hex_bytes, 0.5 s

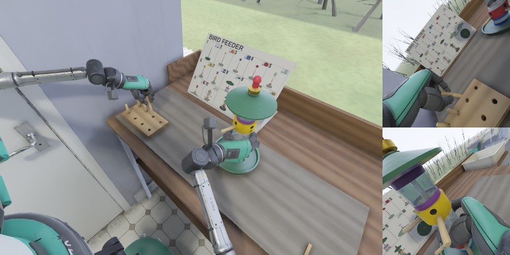R 157 463 389, 27 40 88, 95 0 -30, 45, tips 15 18 124, 23 77 125, 6 80 125, -10 40 63, -21 39 58. L -187 478 581, 10 98 18, -89 17 -43, 0, tips 19 -38 124, 19 -60 126, 6 -44 74, -10 -40 66, -21 -39 60. Base. Camera 1538, -1 74 67, 100 1 0

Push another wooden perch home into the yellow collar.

82E7F47EE9C27EB740B288028217F27FF7DC7F37FD7E67FA8037FD7CC7FC8027D7A4040D73577ACBE704FFF800800800800800800800800800800800800800800800800800800
